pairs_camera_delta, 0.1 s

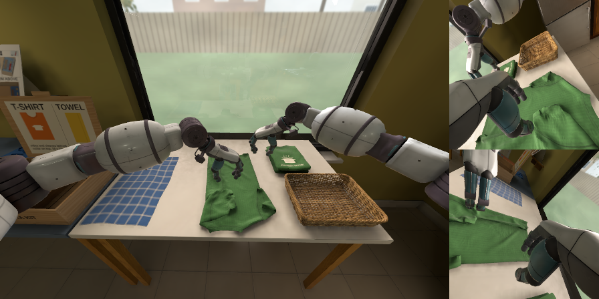R 190 9 767, 2 78 62, -91 -25 34, 45, tips 21 25 153, 30 91 154, 6 91 154. L 10 114 633, -1 81 58, -95 18 -27, 55, tips 21 -21 153, 30 -96 155, 6 -96 154. Base. Head 0 35. Camera 581, 0 -82 -57

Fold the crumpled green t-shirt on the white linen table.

R: position x=-5 y=-6 z=+34 rotation rx=+1.0 ry=+0.7 rz=-0.1 grip=+1 thumb thumb_x=+0 thumb_y=+0 thumb_z=+0 index index_x=+0 index_y=+0 index_z=+0 middle middle_x=+0 middle_y=+0 middle_z=+0 | L: position x=+39 y=+16 z=-14 rotation rx=-0.5 ry=+1.6 rz=+1.1 grip=+1 thumb thumb_x=+0 thumb_y=+0 thumb_z=+0 index index_x=+0 index_y=+0 index_z=+0 middle middle_x=+0 middle_y=+0 middle_z=+0 | base forward=+0 left=+0 turn_left=+0.0
